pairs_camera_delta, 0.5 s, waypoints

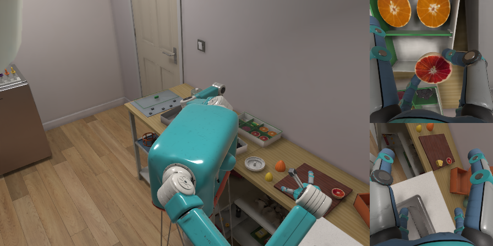R 400 238 1019, 28 14 95, 93 21 -30, 126, tips 0 -73 123, 72 0 123, 0 72 123, -72 0 123. L 208 -26 2015, 0 87 49, -95 -15 26, 50, tips 0 31 123, 88 0 115, 0 -32 123, -91 0 113. Base. Camera 1172, -3 -84 -54

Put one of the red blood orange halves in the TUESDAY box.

R: position x=+0 y=+0 z=+0 | L: position x=+2 y=+19 z=+11 rotation rx=+0.3 ry=+0.1 rz=+1.7 grip=-15 thumb thumb_x=+0 thumb_y=-4 thumb_z=-1 index index_x=+3 index_y=+0 index_z=-2 middle middle_x=+0 middle_y=+6 middle_z=-2 ring ring_x=+0 ring_y=+0 ring_z=+0 | base forward=+0 left=+0 turn_left=+0.0
